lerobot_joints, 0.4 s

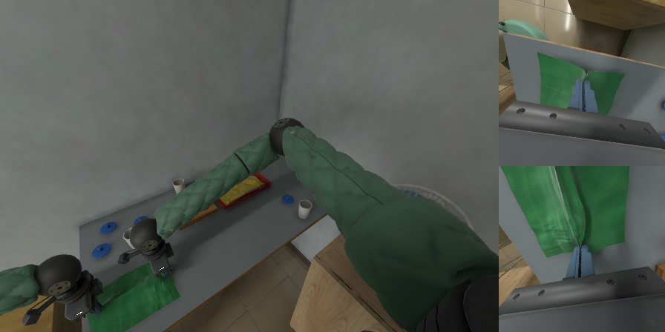R joints 86 16 -115 110 -105 67 -3, 579 106 46, 1 0 -100, 98 21 1, 2. L joints 81 64 -113 128 66 -68 -9, 537 301 47, 0 0 -100, 98 21 0, 2. Torso joints 854. Base. Camera 146 -28 744, 75 -31 -58, -38 -92 1
{"right_j1.pos": 85.9, "right_j2.pos": 15.5, "right_j3.pos": -115.3, "right_j4.pos": 110.1, "right_j5.pos": -104.8, "right_j6.pos": 66.6, "right_j7.pos": -3.2, "right_grip.pos": 2, "left_j1.pos": 80.8, "left_j2.pos": 64.0, "left_j3.pos": -113.4, "left_j4.pos": 127.6, "left_j5.pos": 65.5, "left_j6.pos": -67.9, "left_j7.pos": -8.7, "left_grip.pos": 2, "t1.pos": 853.8, "forward.pos": 0.0, "left.pos": 0.0, "turn_left.pos": 0.0}

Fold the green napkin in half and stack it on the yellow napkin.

{"right_j1.pos": 90.0, "right_j2.pos": 17.0, "right_j3.pos": -113.0, "right_j4.pos": 113.1, "right_j5.pos": -100.4, "right_j6.pos": 68.7, "right_j7.pos": -3.7, "right_grip.pos": 1, "left_j1.pos": 84.4, "left_j2.pos": 65.6, "left_j3.pos": -110.5, "left_j4.pos": 130.7, "left_j5.pos": 70.4, "left_j6.pos": -72.5, "left_j7.pos": -9.4, "left_grip.pos": 0, "t1.pos": 854.0, "forward.pos": 0.2, "left.pos": 0.0, "turn_left.pos": 0.0}
